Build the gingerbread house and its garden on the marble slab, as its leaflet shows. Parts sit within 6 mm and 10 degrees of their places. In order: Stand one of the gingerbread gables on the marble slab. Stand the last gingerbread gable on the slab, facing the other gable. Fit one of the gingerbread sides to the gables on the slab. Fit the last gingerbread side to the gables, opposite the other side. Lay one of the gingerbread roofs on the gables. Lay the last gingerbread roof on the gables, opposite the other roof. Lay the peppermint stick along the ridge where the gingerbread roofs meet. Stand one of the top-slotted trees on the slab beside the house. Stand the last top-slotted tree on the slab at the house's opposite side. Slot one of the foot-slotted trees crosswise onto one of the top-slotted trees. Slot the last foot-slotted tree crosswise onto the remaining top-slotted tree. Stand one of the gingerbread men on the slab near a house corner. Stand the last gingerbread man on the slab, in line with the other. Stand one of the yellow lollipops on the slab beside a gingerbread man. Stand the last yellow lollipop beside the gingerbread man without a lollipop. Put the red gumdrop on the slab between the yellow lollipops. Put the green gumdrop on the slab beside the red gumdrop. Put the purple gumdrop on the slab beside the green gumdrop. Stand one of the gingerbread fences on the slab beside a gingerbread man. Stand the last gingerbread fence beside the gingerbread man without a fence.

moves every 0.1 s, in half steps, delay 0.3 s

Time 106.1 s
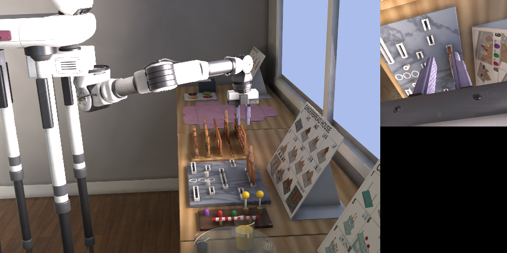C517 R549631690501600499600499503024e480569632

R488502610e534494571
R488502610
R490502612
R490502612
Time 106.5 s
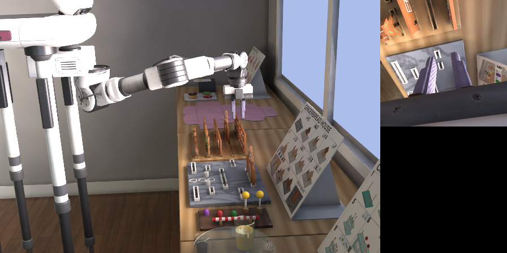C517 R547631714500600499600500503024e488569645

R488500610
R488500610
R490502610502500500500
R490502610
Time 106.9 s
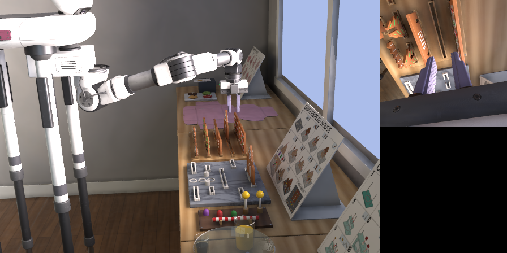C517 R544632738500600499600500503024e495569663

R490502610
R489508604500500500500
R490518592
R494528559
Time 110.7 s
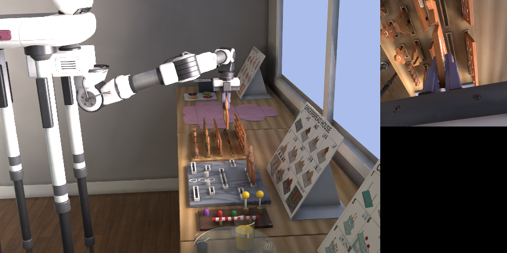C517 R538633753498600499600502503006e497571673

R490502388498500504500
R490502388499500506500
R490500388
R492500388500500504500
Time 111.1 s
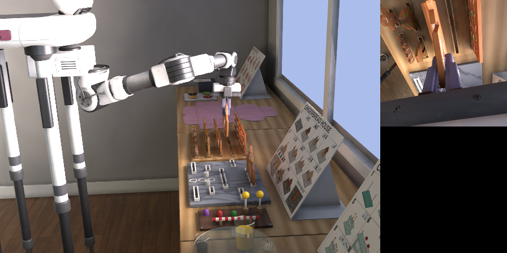C517 R536634729495600499600505503006e491568652

R492500388500500504500
R490500388498500504500
R490500388498500504500
R490500388498500504500
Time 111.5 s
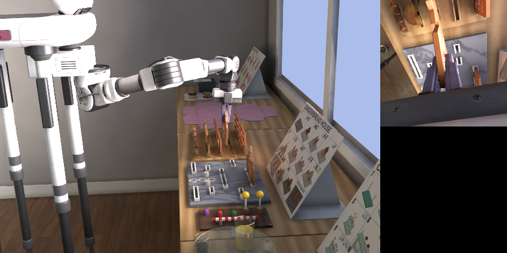C517 R533634705492600499600508503006e482568635

R492504390498500504500
R492514392498500504500
R493530398500500504500
R493556420500500504500
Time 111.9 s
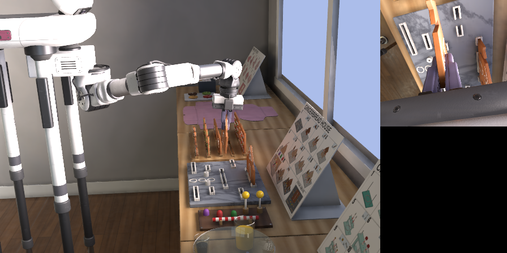C517 R531634681489599499599511503006e470569621

R496572446
R499566472
R499548488
R500526498
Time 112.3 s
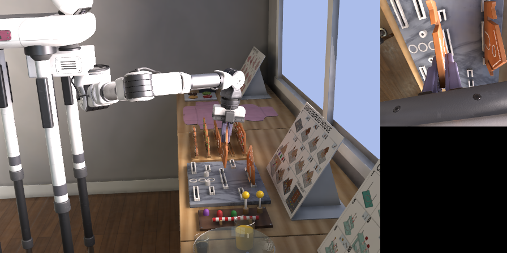C517 R530641660486599499599514503006e462574612

hold
hold
hold
hold
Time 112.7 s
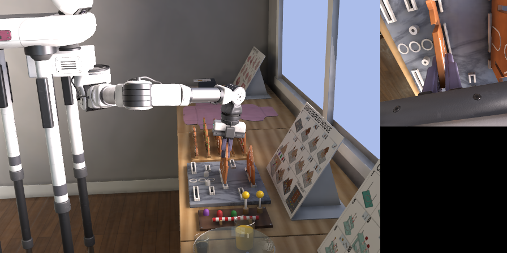C517 R529652656485599499599515503006e461579610

R500504500
R500508498
R500510498
R500506500
R502504500
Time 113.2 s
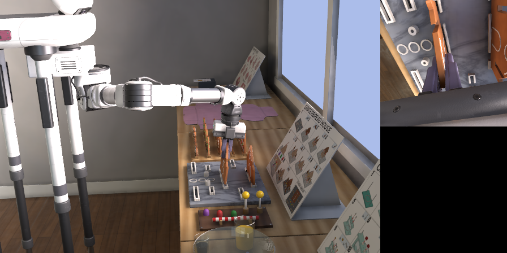C517 R529652656486599499599515503006e461579610

R504502500
R504502500500502498500
R502504500500502496500
R498504498501500490500
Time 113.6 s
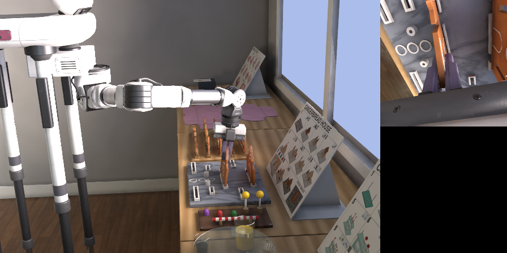C517 R530653656485599499599515503006e461580610

R492506499500500484500
R490508499500500480500
R490510499500500480500e466492482
R494506501
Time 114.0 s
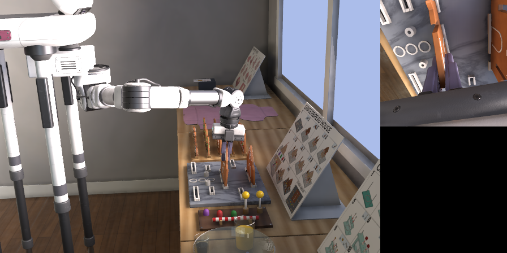C517 R529654655490599499599510503006e460580609

hold
R500502500500500500500
hold
R500502500500500500515
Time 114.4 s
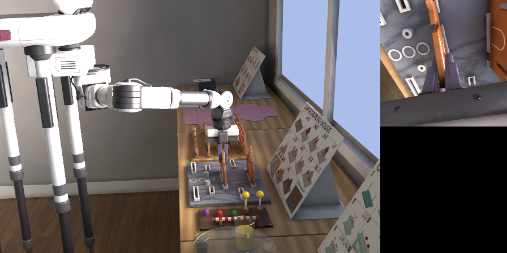C517 R527656655501600499600499503006e454579606

hold
hold
hold
hold
hold
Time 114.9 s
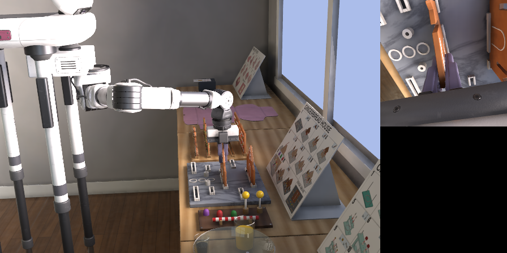C517 R527656655500600500600500503006e454579606

R500496500
R500478500
R500456500
R500426500
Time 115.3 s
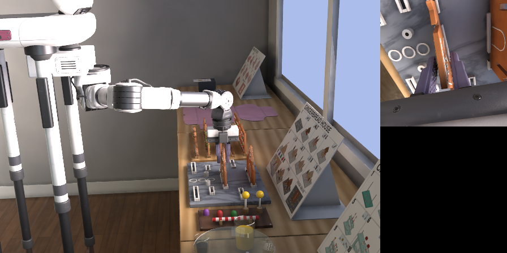C517 R527656656500600500600500503021e454579606

R499410506500500500503
R498424538
R500452574
R503482600
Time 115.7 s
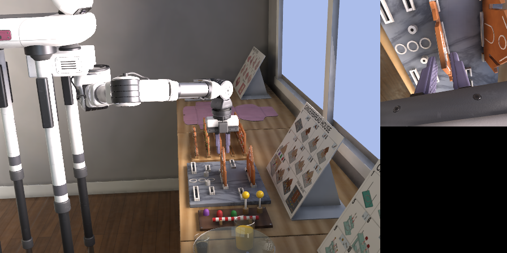C517 R528644656501600500600499503021e452574606

R504502610
R502510612
R502510612
R500510613
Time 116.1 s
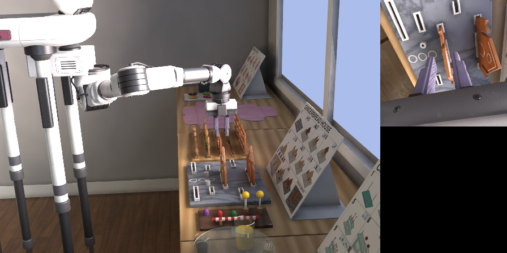C517 R528635672501600499600499503024e458568612

R500512613
R502512614
R502510614
R502510612
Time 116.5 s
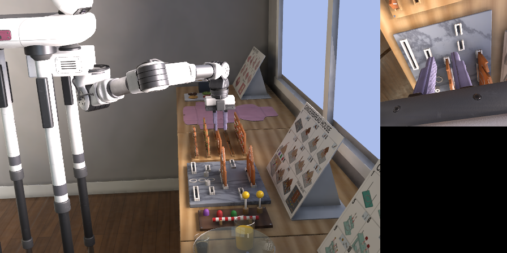C517 R528638696501600499600499503024e472567623

R502514608
R502534596500500502500
R502554576
R503556544
